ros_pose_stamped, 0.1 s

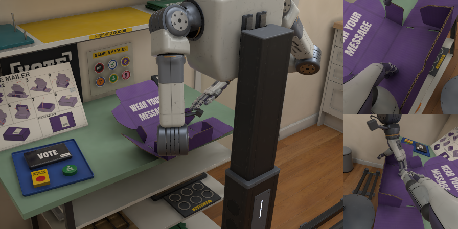R 278 -172 927, -30 15 -94, 29 96 6, 30, tips 55 104 74, 27 144 97, 4 153 102, -18 143 100, -40 122 86. L 246 72 846, -19 11 -98, -88 43 21, 96, tips 18 22 118, 21 -114 119, 4 -115 120, -12 -116 116, -28 -112 97. Base. Camera -900 934 1766, 71 -53 -47, -59 -80 0
right_pose: {position: {x: 0.2780, y: -0.1719, z: 0.9272}, orientation: {x: -0.139, y: -0.975, z: -0.054, w: 0.162}}
right_gripper: {position: 0.0299}
right_thumb: {thumb_x: 0.0554, thumb_y: 0.1037, thumb_z: 0.0742}
right_index: {index_x: 0.0269, index_y: 0.1438, index_z: 0.0969}
right_middle: {middle_x: 0.0039, middle_y: 0.1533, middle_z: 0.1016}
right_ring: {ring_x: -0.0177, ring_y: 0.1429, ring_z: 0.1002}
right_little: {little_x: -0.0399, little_y: 0.1223, little_z: 0.0857}
left_pose: {position: {x: 0.2461, y: 0.0719, z: 0.8464}, orientation: {x: 0.527, y: -0.843, z: -0.096, w: 0.050}}
left_gripper: {position: 0.0960}
left_thumb: {thumb_x: 0.0177, thumb_y: 0.0224, thumb_z: 0.1180}
left_index: {index_x: 0.0211, index_y: -0.1143, index_z: 0.1190}
left_middle: {middle_x: 0.0041, middle_y: -0.1154, middle_z: 0.1199}
left_ring: {ring_x: -0.0124, ring_y: -0.1156, ring_z: 0.1163}
left_little: {little_x: -0.0281, little_y: -0.1122, little_z: 0.0966}
base: {forward: 0.0000, left: 0.0000, turn_left: 0.000}

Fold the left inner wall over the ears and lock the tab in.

right_pose: {position: {x: 0.2826, y: -0.1597, z: 0.9208}, orientation: {x: -0.163, y: -0.961, z: -0.129, w: 0.180}}
right_gripper: {position: 0.0300}
right_thumb: {thumb_x: 0.0562, thumb_y: 0.1042, thumb_z: 0.0743}
right_index: {index_x: 0.0269, index_y: 0.1437, index_z: 0.0962}
right_middle: {middle_x: 0.0038, middle_y: 0.1534, middle_z: 0.1015}
right_ring: {ring_x: -0.0179, ring_y: 0.1455, ring_z: 0.0964}
right_little: {little_x: -0.0398, little_y: 0.1218, little_z: 0.0859}
left_pose: {position: {x: 0.2414, y: 0.0767, z: 0.8385}, orientation: {x: 0.527, y: -0.840, z: -0.115, w: 0.063}}
left_thumb: {thumb_x: 0.0178, thumb_y: 0.0210, thumb_z: 0.1186}
left_index: {index_x: 0.0211, index_y: -0.1140, index_z: 0.1193}
left_middle: {middle_x: 0.0029, middle_y: -0.1064, middle_z: 0.1230}
left_ring: {ring_x: -0.0124, ring_y: -0.1156, ring_z: 0.1168}
left_little: {little_x: -0.0281, little_y: -0.1124, little_z: 0.0969}
base: {forward: 0.0000, left: 0.0002, turn_left: 0.000}
